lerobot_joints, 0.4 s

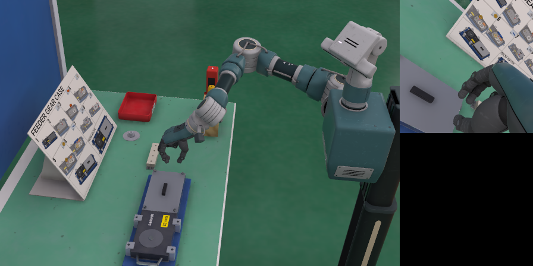R joints 97 28 -99 105 -125 78 -95, 577 5 145, 4 -1 -100, 100 -3 4, 24, tips 15 28 124, 24 67 125, 6 66 126, -10 40 66, -22 39 60. Torso joints 689. Base. Camera 387 1287 1236, 7 -79 -60, -99 -11 3
{"j1.pos": 97.1, "j2.pos": 28.1, "j3.pos": -98.7, "j4.pos": 105.2, "j5.pos": -124.8, "j6.pos": 77.7, "j7.pos": -95.5, "grip.pos": 25, "thumb_x.pos": 14.6, "thumb_y.pos": 27.8, "thumb_z.pos": 124.4, "index_x.pos": 24.1, "index_y.pos": 66.6, "index_z.pos": 125.0, "middle_x.pos": 6.3, "middle_y.pos": 66.4, "middle_z.pos": 125.6, "ring_x.pos": -9.6, "ring_y.pos": 40.3, "ring_z.pos": 66.4, "little_x.pos": -21.6, "little_y.pos": 39.3, "little_z.pos": 59.9, "t1.pos": 688.8, "forward.pos": 0.0, "left.pos": 0.0, "turn_left.pos": 0.0}

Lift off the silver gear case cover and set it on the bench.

{"j1.pos": 92.7, "j2.pos": 19.1, "j3.pos": -99.5, "j4.pos": 94.4, "j5.pos": -125.9, "j6.pos": 73.9, "j7.pos": -96.2, "grip.pos": 25, "thumb_x.pos": 14.7, "thumb_y.pos": 27.6, "thumb_z.pos": 124.4, "index_x.pos": 24.0, "index_y.pos": 66.7, "index_z.pos": 125.5, "middle_x.pos": 6.3, "middle_y.pos": 66.6, "middle_z.pos": 125.7, "ring_x.pos": -9.5, "ring_y.pos": 40.3, "ring_z.pos": 66.5, "little_x.pos": -20.8, "little_y.pos": 39.3, "little_z.pos": 59.2, "t1.pos": 688.9, "forward.pos": 0.1, "left.pos": -0.2, "turn_left.pos": 0.0}
